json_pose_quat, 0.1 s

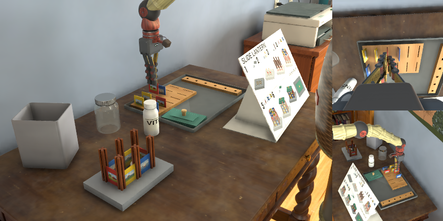R 795 -217 93, 0 0 -100, -38 -93 0, 2. Base. Camera 350 1041 629, 27 -85 -45, -96 -28 -3
{"arm": {"position": [0.795, -0.217, 0.093], "rotation": [0.002, -0.981, 0.192, 0.002], "gripper": 0.002}, "base": [0.000, 0.000, 0.000]}

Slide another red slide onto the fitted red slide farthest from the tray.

{"arm": {"position": [0.795, -0.214, 0.147], "rotation": [0.003, -0.981, 0.193, 0.003], "gripper": 0.000}}
